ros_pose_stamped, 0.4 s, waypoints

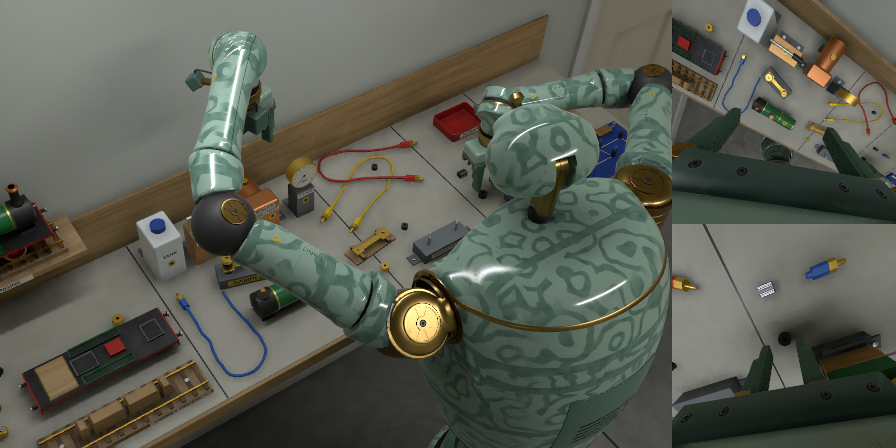R 423 -234 45, 0 0 -100, -10 -100 0, 32. L 505 284 317, 0 0 -100, 35 -94 0, 110. Base. Camera -502 758 1380, 55 -37 -75, -53 -85 2
right_pose: {position: {x: 0.4229, y: -0.2340, z: 0.0453}, orientation: {x: 0.999, y: -0.048, z: -0.002, w: 0.002}}
right_gripper: {position: 0.0320}
left_pose: {position: {x: 0.5052, y: 0.2836, z: 0.3175}, orientation: {x: -0.984, y: -0.180, z: 0.000, w: 0.000}}
left_gripper: {position: 0.1100}
base: {forward: 0.0000, left: 0.0000, turn_left: 0.000}

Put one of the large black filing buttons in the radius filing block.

right_pose: {position: {x: 0.4234, y: -0.2354, z: 0.0154}, orientation: {x: 0.999, y: -0.048, z: -0.003, w: 0.002}}
left_pose: {position: {x: 0.5053, y: 0.2837, z: 0.3173}, orientation: {x: -0.984, y: -0.180, z: 0.000, w: 0.000}}
base: {forward: 0.0001, left: 0.0000, turn_left: 0.000}
